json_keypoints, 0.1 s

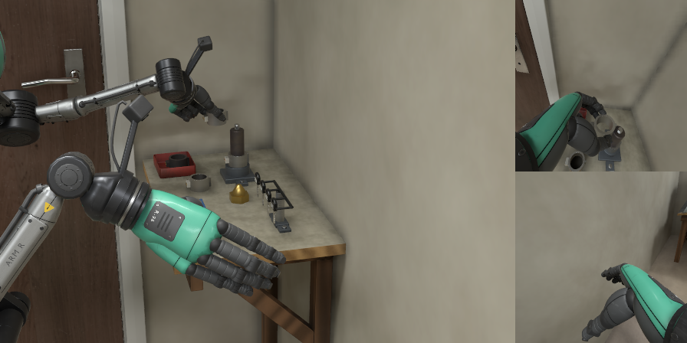R 493 -243 249, 65 50 -57, 58 -81 -5, 96, tips 15 -12 123, 21 106 124, 4 106 125, -13 107 122, -28 104 102. L 491 548 162, 65 32 -69, 44 -90 0, 36, tips 15 -22 124, 24 -73 125, 6 -73 125, -10 -43 56, -22 -42 51. Base. Camera 432 -1109 692, 9 92 -37, 100 -9 0
{"right": {"points": [415.0, -303.3, 317.1, 459.3, -195.9, 251.7, 526.6, -290.2, 245.4], "thumb": [14.9, -12.0, 123.1], "index": [21.1, 105.6, 124.2], "middle": [3.9, 106.3, 125.3], "ring": [-12.5, 106.7, 121.6], "little": [-28.1, 104.4, 102.2]}, "left": {"points": [413.1, 509.8, 245.2, 503.5, 523.1, 162.6, 478.7, 573.1, 162.4], "thumb": [15.2, -22.2, 124.0], "index": [23.9, -73.0, 125.2], "middle": [6.3, -73.1, 124.9], "ring": [-10.5, -42.6, 56.0], "little": [-22.2, -42.3, 50.9]}, "base": [0.0, 0.0, 0.000]}

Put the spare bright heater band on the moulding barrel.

{"right": {"points": [415.0, -303.2, 316.9, 459.3, -195.8, 251.5, 526.6, -290.1, 245.2]}, "left": {"points": [412.3, 505.4, 243.3, 499.3, 525.1, 160.4, 480.9, 562.1, 160.1], "thumb": [16.9, -45.7, 117.7], "index": [22.4, -59.3, 122.2], "middle": [5.5, -61.3, 120.7], "ring": [-10.7, -42.8, 55.9], "little": [-21.6, -41.9, 51.2]}, "base": [0.0, -0.1, 0.000]}
